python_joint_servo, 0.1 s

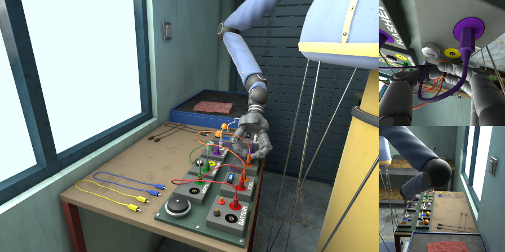R joints 42 62 -122 131 21 -26 -73, 319 -106 59, 33 64 -69, -94 31 -16, 0, tips 0 -10 160, 15 1 158, -15 18 162. Torso joints 929. Base. Camera 600 581 453, -10 -93 -36, -99 10 1
arm.servo_j([0.725, 1.082, -2.123, 2.287, 0.369, -0.459, -1.269])
arm.gripper.move(0.000)
arm.move_thumb(0.000, -0.010, 0.160)
arm.move_index(0.015, 0.001, 0.158)
arm.move_middle(-0.015, 0.018, 0.162)
torso.move(0.929)
base.move(0.000, 0.000, 0.000)

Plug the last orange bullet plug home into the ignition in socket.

arm.servo_j([0.724, 1.075, -2.122, 2.286, 0.366, -0.482, -1.271])
arm.move_thumb(0.000, 0.006, 0.149)
arm.move_index(0.015, -0.006, 0.154)
arm.move_middle(-0.015, -0.001, 0.153)
